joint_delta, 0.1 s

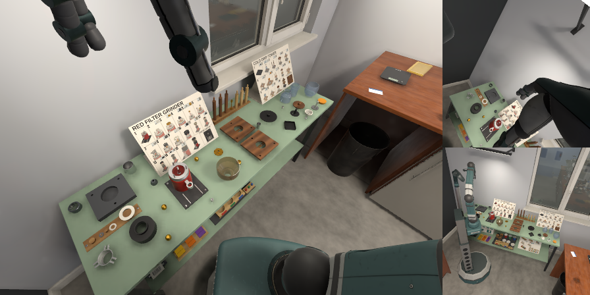R joints -69 -18 64 97 0, 142 263 802, 0 0 -100, 36 93 0, 96, tips 15 -12 123, 21 106 124, 4 106 125. Torso joints 719. Base. Head 7 52. Camera 15 183 865, 62 8 -78, 12 -99 0

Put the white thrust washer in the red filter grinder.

B500500521
